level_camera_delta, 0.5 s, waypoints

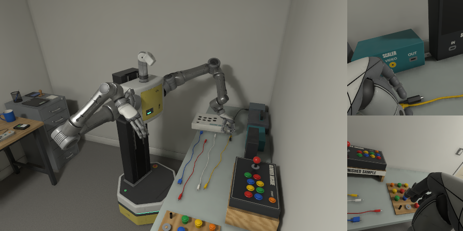R -175 571 934, 25 97 3, 55 -12 -82, 104, tips 9 -10 133, 25 112 135, 7 113 135, -11 113 131. L 383 858 1344, -11 91 -39, -96 0 28, 9, tips 17 -33 122, 18 -69 124, 7 -47 80, -11 -43 71. Base. Camera 904, -1 47 88, 100 1 0

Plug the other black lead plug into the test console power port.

R500500500t500500500 L514519482500503500499t500500500i500500500m500500499r500500500 B500500500
